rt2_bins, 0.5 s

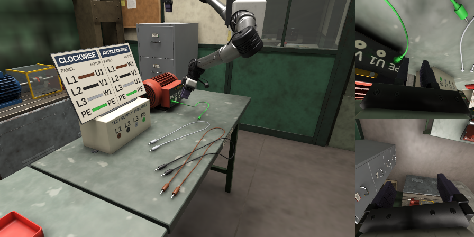R 541 -304 1428, 0 0 -100, 0 100 0, 94. L 347 415 976, 38 8 -92, -21 98 0, 28. Camera 238 1609 1374, 11 -90 -41, -99 -12 0

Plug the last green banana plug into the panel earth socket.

0 128 128 128 128 128 128 0 107 140 121 128 128 199 180
